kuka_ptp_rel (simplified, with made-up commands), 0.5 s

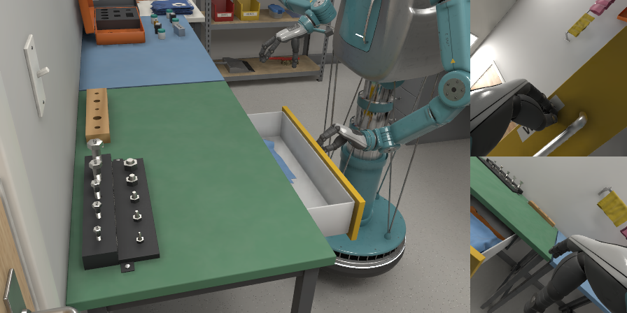R joints 44 40 -96 139 -15 -100 92, 329 -119 901, 24 0 -97, 97 0 24, 96, tips 15 -12 123, 21 106 124, 4 107 126. L joints -3 34 -66 76 -105 -77 142, 320 228 757, 85 0 -53, -53 0 -85, 0, tips 14 -41 124, 21 -50 125, 4 -50 124. Torso joints 362. Base. Camera 873 1246 1430, -24 -81 -53, -96 26 4

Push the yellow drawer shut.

R: GRIP(95.7)
L: PTP_REL {A1 4.06, A2 -1.38, A3 0.97, A4 -2.56, A5 1.19, A6 3.48, A7 0.78}
